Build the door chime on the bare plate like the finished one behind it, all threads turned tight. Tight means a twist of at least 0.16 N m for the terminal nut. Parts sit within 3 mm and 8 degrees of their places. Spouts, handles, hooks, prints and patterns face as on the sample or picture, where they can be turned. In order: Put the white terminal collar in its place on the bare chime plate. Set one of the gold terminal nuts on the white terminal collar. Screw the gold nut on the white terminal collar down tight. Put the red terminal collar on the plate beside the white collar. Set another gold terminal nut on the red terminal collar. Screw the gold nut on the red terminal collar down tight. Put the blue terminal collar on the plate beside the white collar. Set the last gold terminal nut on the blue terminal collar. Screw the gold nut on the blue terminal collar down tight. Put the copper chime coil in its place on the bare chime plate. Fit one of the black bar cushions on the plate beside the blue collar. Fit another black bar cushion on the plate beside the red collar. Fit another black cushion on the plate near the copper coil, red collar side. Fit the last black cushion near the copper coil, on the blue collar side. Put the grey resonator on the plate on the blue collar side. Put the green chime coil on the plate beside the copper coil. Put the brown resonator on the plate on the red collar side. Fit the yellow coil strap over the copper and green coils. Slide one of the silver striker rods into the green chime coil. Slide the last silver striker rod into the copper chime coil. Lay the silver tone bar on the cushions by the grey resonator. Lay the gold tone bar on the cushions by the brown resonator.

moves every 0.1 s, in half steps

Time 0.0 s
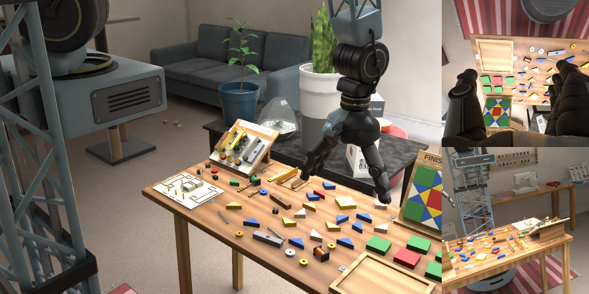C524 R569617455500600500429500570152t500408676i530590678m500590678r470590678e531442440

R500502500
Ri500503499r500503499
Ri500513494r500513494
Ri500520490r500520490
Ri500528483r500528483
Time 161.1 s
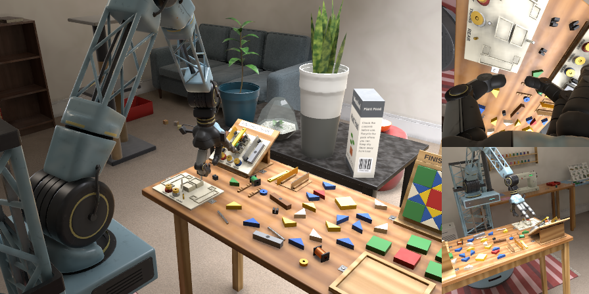C524 R492664564506599512543487589034t500470658i530625657m500528660r470621661e465511483

R629516491500492500500
R629524491501492498500
R628528493501492498500
R620534491503492499500
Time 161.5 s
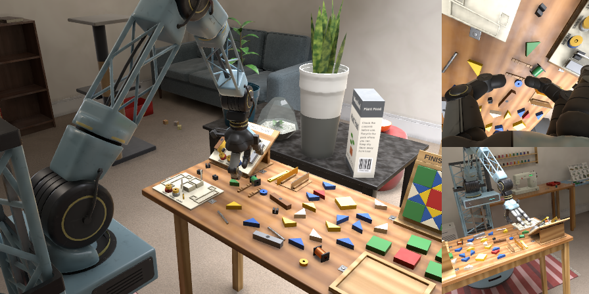C524 R515667563505599512538487591034t500470658i530625657m500528660r470621661e481518481

R605548494503494499500
R574560495501496498500
R535560500
R506544501
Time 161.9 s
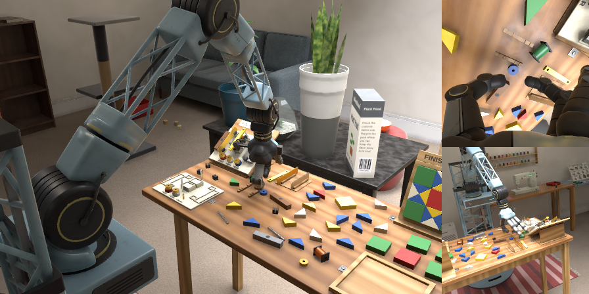C524 R534678562504599513535487593034t500470658i530625657m500528660r470621661e493527483

R496522500
R498506499
hold
hold
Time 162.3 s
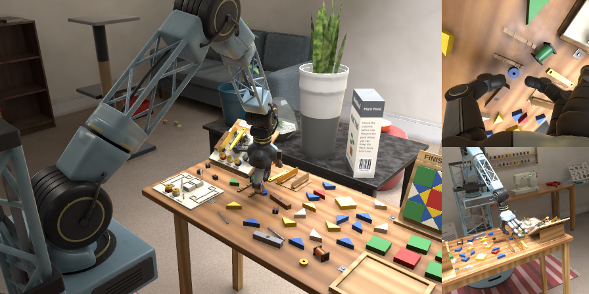C524 R534680562505599513535486593034t500470658i530625657m500528660r470621661e493528484

R502516501500502500500
R502530501502506501500
R502538501
R500534500
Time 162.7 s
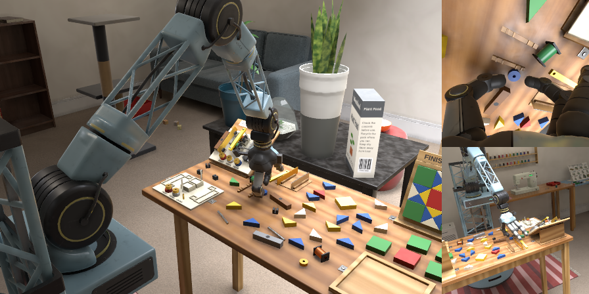C524 R534685562505599513537486592034t500470658i530625657m500528660r470621661e494531486

R499520502500500500500
hold
hold
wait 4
R500504500t500505500m500496500r500504496
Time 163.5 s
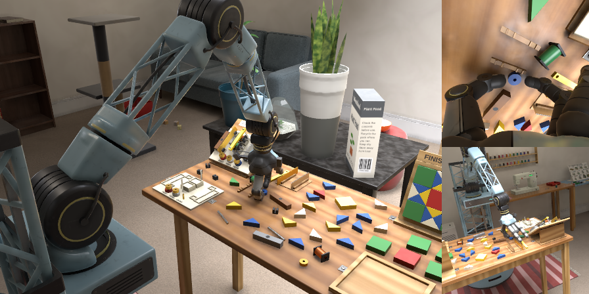C524 R534687562505599513537486592034t500470658i530625657m500528660r470621661e495532487

Rt500506500m500495500
Rm500495500
Rm500495500
Rt500502500m500495500
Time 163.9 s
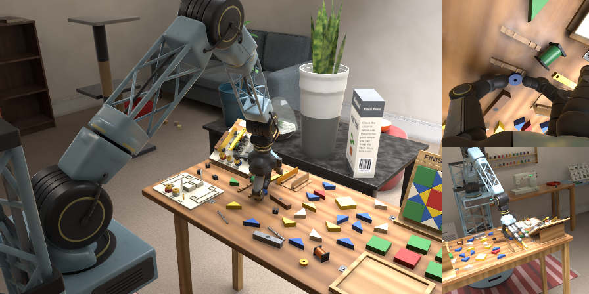C524 R534687562505599513537486592024t500475658i530625657m500522660r470620661e495532487

Rt500502500m500495500
Rt500499499m500499499
Rt500500499i500497503m500497498r500503498
R500504500i500493506r500500499
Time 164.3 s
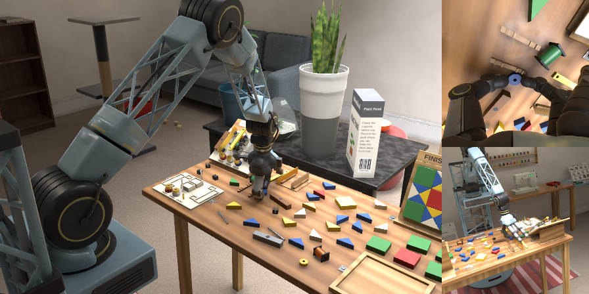C524 R534687562505599513537486592021t500475658i530625657m500520660r470620661e495532487

Rt500502499i500493506m500497499r500498501
R500504500i500494505r500495504
Ri500494504r500494505
Rr500493505
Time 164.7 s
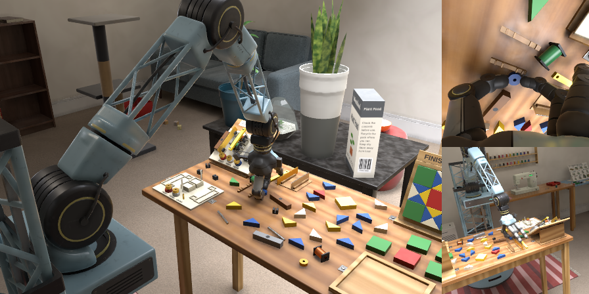C524 R534687562505599513537486592020t500476657i530616664m500519659r470617664e495533487

Ri500496503
Ri500497502r500496502
hold
hold
R500502500
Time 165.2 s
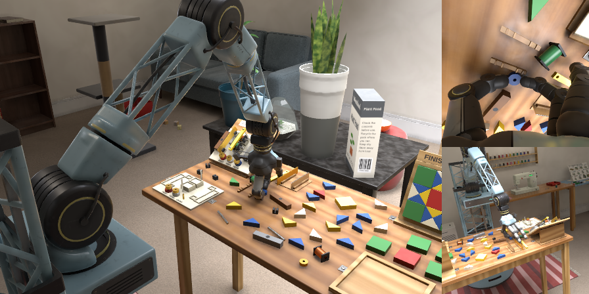C524 R534687562505599513537486592020t500476657i530611668m500519659r470610667e495533487

R500498500
R500494500
R498488499m500498500
R493476495t500502500
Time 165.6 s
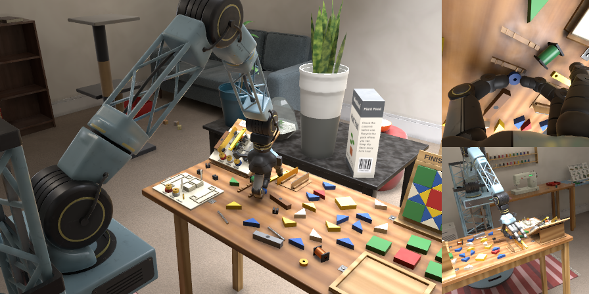C524 R534685562505599513537486592019t500476657i530611668m500519660r470610667e495532487

R481462489500502500500
R456458485500512500500m500497499
R428464486500524500500t500502499
R407478488500536500500
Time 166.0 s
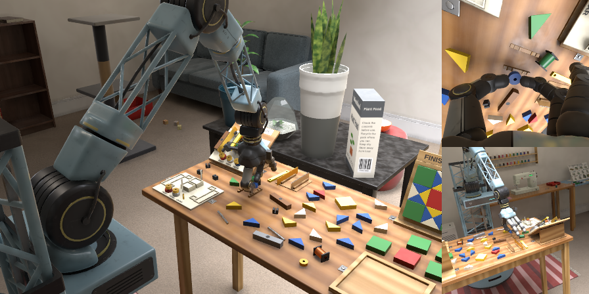C524 R523677559506599513547485587019t500477658i530611668m500519660r470610667e486524485

R401486487498544499500
R398492488497548501500e405454513
R395492491497548501500e419460501
R394496488500546500500e431464494
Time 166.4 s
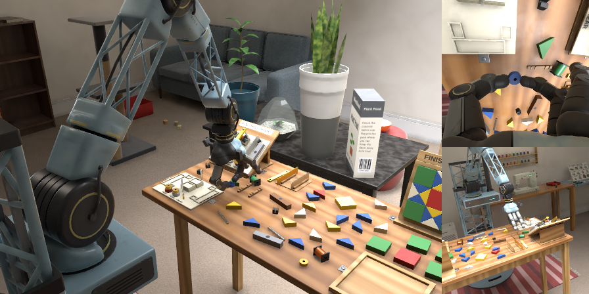C524 R503675557510599510573486567019t500477658i530611668m500519660r470610667e469516488

R391500489500546500500e433468492
R391502489499546502500e439472495
R396504489497544501500e445476496
R400506489497544501500e442480498
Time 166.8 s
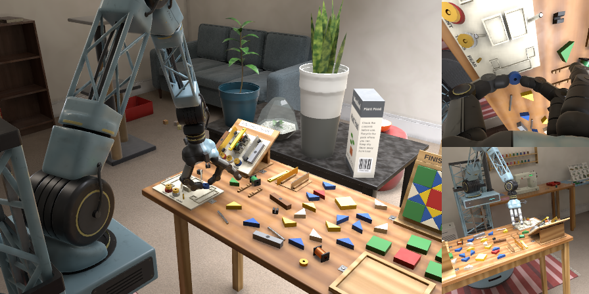C524 R482675554513599506590486542019t500477658i530611668m500519660r470610667e457512490

R406508491500546500500e433484503
R414510493500544500500
R435514493499530502500
R459518495
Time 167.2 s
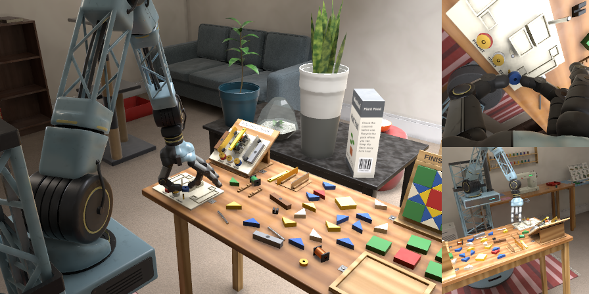C524 R466677552514599503597486517019t500477658i530611668m500519660r470610667e444511493

R482516496
hold
hold
hold
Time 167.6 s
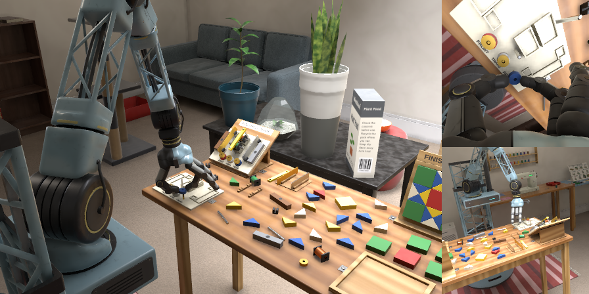C524 R465678552513599502598486518019t500477658i530611668m500519660r470610667e443512495

hold
hold
Re510490483
Re520490480
Re525490478
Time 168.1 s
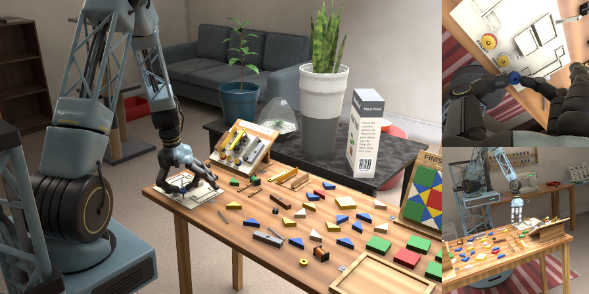C524 R465678552513599502598487518019t500477658i530611668m500519660r470610667e445512494

Re527492479
Re528492477
Re527492479
R500504500500500491500e501492487
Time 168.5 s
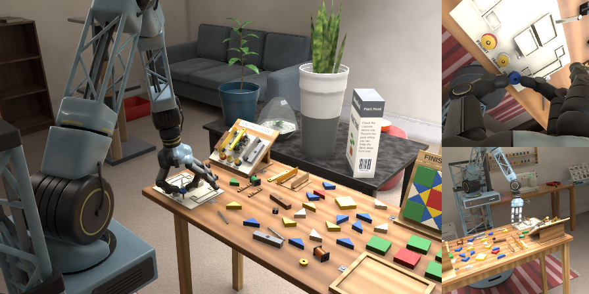C524 R465678552513599502597486518019t500477658i530611668m500519660r470610667e450512493

R500508500500500480500e467492501
R498510499500500480500e458494506
R498510499
R503514499
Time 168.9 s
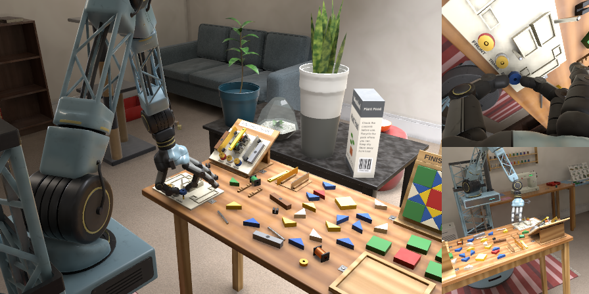C524 R465679552523597502596477518019t500477658i530611668m500519660r470610667e445513496

R501518498
R500520500
R500520500t500502500m500497498
R500520500
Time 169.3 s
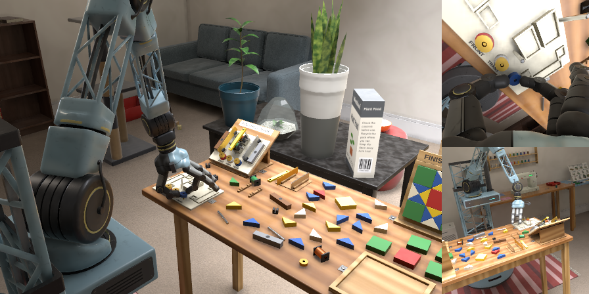C524 R465682552523597502596477518017t500477657i530611668m500518660r470610667e444515498

R500518500
R500514500
R500508500
hold
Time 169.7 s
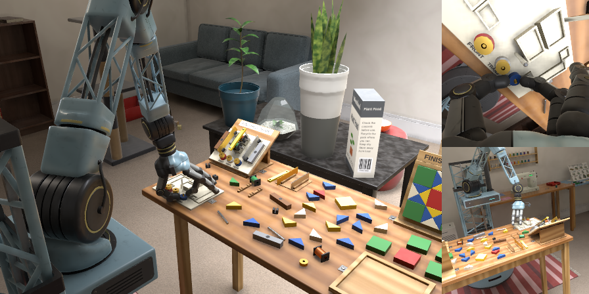C524 R465685552523597502596477518017t500478657i530611668m500518660r470610667e444516500

hold
Rt500501500m500498499
R500502500t500501500m500499500
Rt500499500m500501500
hold
Rt500498500m500502500
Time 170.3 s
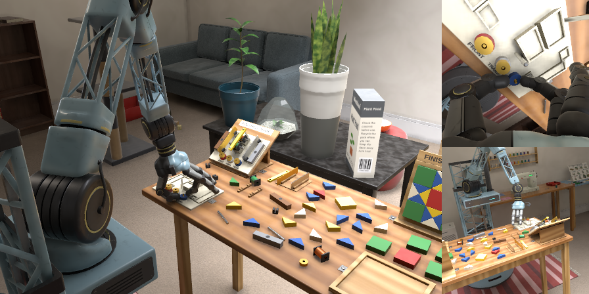C524 R465685552523597502596477518019t500477657i530611668m500519660r470610667e444516500

Rt500498500
Rt500495500m500504500
Rt500492500i500506496m500507500r500506496
Rt500492501i500510493r500509494
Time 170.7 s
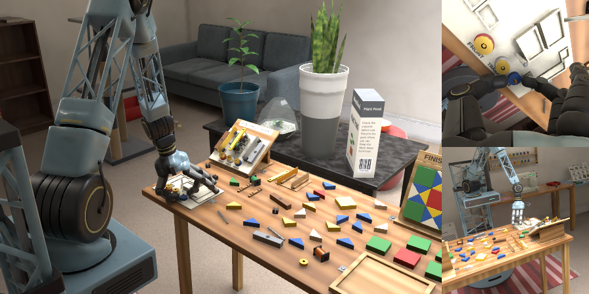C524 R465685552523597502596477518026t500473657i530612667m500523660r470611667e444516500

Rt500493501i500510492r500509493
Rt500494501i500507494r500508494
Ri500505496r500506495
Rt500496502r500504497
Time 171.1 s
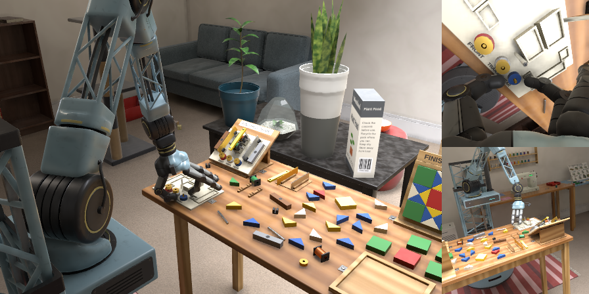C524 R465684552523597502596477518035t500469657i530622659m500527660r470622659e444516500

R506496492t500499503i500502499m500499500
R517482481r500501499
R532476468500488500500t500501502
R541482461499464502500t500504500i500501499
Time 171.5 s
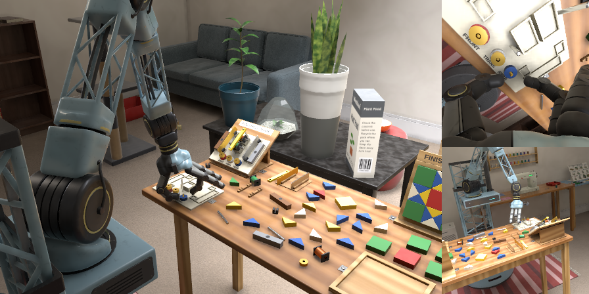C524 R468681549523597503595477520036t500467659i530623658m500526660r470624657e446513496

R550494452497446503500t500504499
R557498444497442503500t500504499
R562498440497444503500i500502498e551472433
R561498442497448503500e546476435
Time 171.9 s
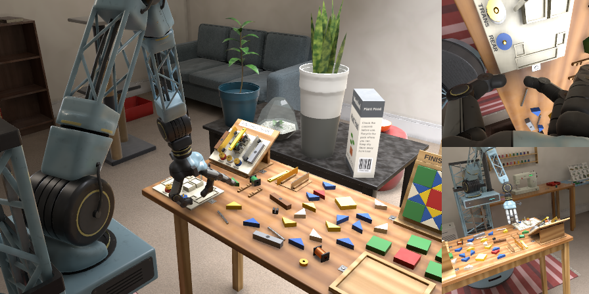C524 R479680539519598509581479555031t500471658i530623658m500526660r470624657e455509486

R554500447497454503500e545480437
R550502450497458503500e548482436
R550500452498458504500e552484431
R546500455498460504500e556486428
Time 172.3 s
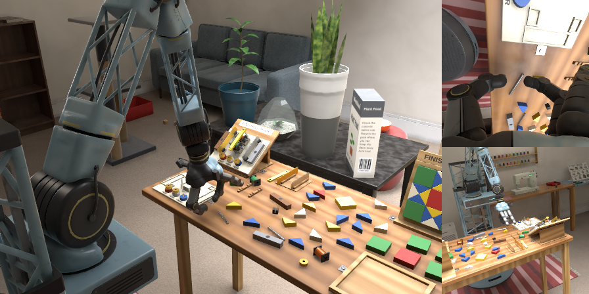C524 R489679529513598512560482578031t500472658i530623659m500526660r470624657e464507477

R545502457497462501500e556488426
R545502458497464501500e555492426
R543502458497464501500e553492425
R543500458498464504500e552494422
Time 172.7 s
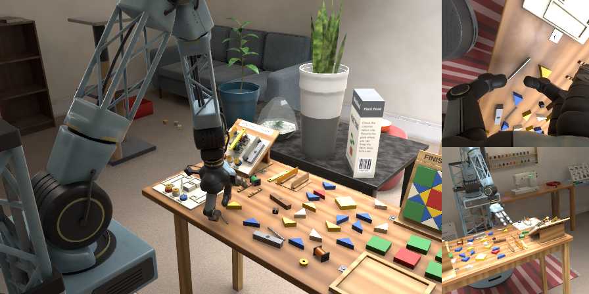C524 R498678520509599513538484591031t500472658i530623659m500526660r470624657e476507466

R545502458498462504500e550496421
R545502457498462504500e548500421
R545502457497462501500e543500423
R550502452497458501500e536500424
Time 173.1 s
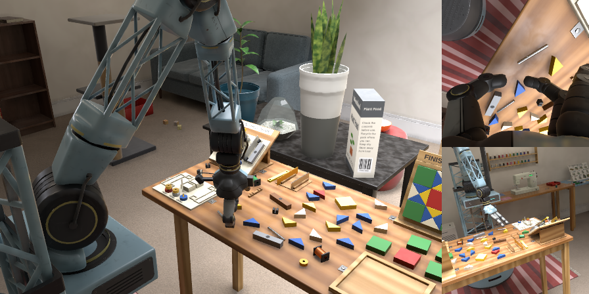C524 R506678513504599514517486598031t500472658i530623659m500526660r470624657e486508454

R556502448496452500500e530500428
R553502449496456498500e521498437
R533502469498472499500e507494459
Re494492480
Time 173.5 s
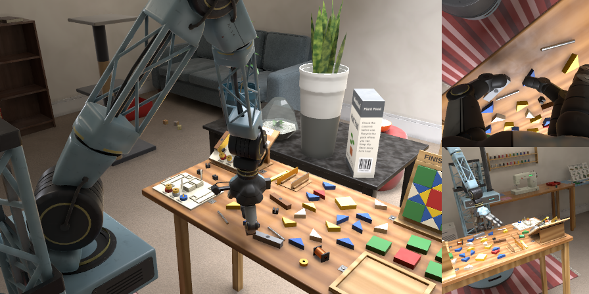C524 R517678502500599512486488598031t500472658i530623659m500526660r470624657e493510444

hold
hold
hold
hold
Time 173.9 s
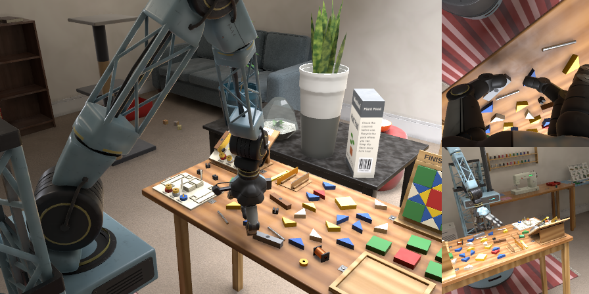C524 R516678502500599512485488598031t500472658i530623659m500526660r470624657e493510444

Re480486500
Re472484509
Re468482514
Re468482514
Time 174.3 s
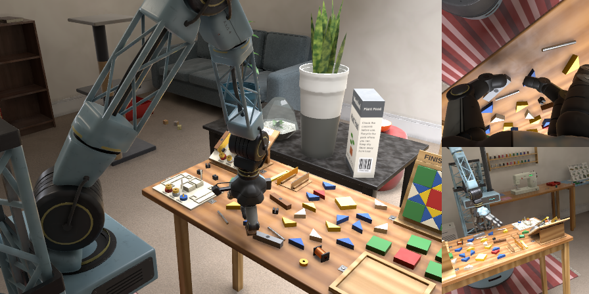C524 R516678503500599512485488598031t500472658i530623659m500526660r470624657e490509447

R500502500e468482514
Re468484514
hold
Re468484514
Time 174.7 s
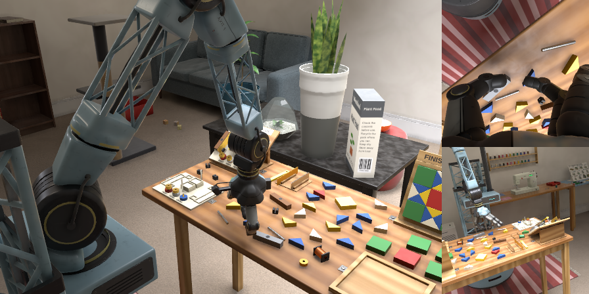C524 R516678503500599512485488598031t500472658i530623659m500526660r470624657e487508452

hold
Re463484519
hold
Re463486519
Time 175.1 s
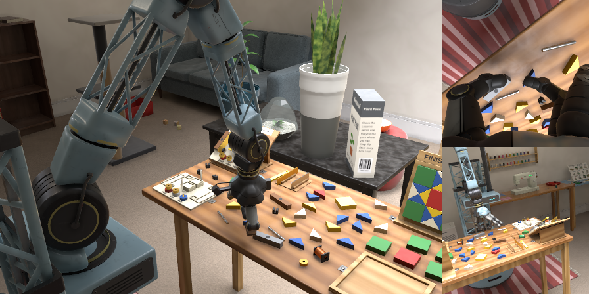C524 R516678503500599512485488598031t500472658i530623659m500526660r470624657e483508456

Re463486519
R504498495
R515490485498496499500
R533486469498482499500
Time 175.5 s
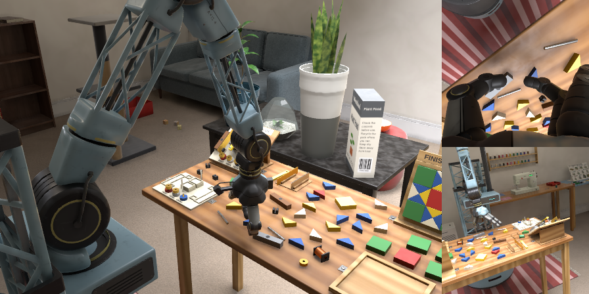C524 R518677501500599512484488598031t500472658i530623659m500526660r470624657e481507458

R549492454496456498500
R564502439495436498500e528500451
R579508425492426499500e539508447
R584510419492426499500e541510442
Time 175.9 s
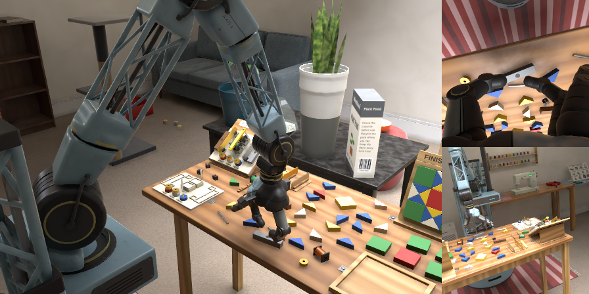C524 R531676488496600507443492582031t500472658i530623659m500526660r470624657e488508450

R584510419495428498500e536510444
R577510425495432496500e522506464
R567510438496434494500e511504481
R556512448495440496500e505504493
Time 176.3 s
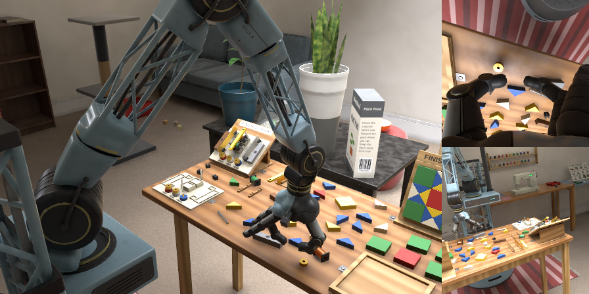C524 R545678475496600503414495551031t500472658i530623659m500526660r470624657e496512442

R542516459495460496500e503504497
R530518472e501502503
R515514485e496496505
R505506493500500500500e488490501
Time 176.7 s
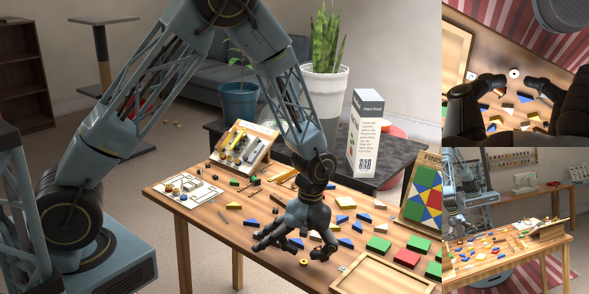C524 R552681468497600501406497535031t500472658i530623659m500526660r470624657e499515442

hold
hold
hold
hold
R502516501
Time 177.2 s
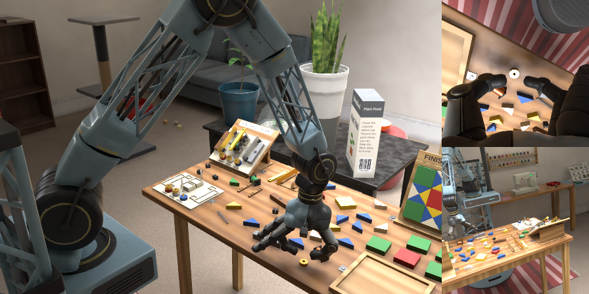C524 R551680468497600501406497535031t500472658i530623659m500526660r470624657e499515442

R502532501
R502540501
R500534500
R500520500
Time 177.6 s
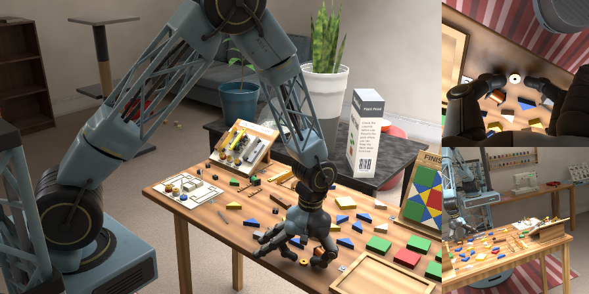C524 R552686468497600501406497534031t500472658i530623659m500526660r470624657e504518444

hold
hold
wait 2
R500504500
Rt500503500i500502498m500496500
